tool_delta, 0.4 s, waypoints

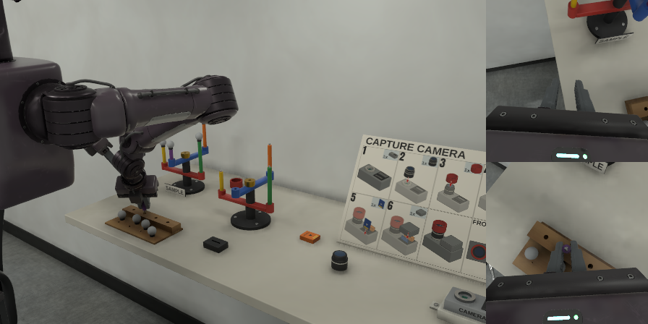R -311 577 1307, 1 82 57, 100 0 -1, 11. L -445 519 1526, 43 85 31, 59 0 -81, 25. Base. Camera 1483, -1 33 94, 100 3 0

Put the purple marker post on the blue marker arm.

R513535460494500509489 L500500500 B500500500
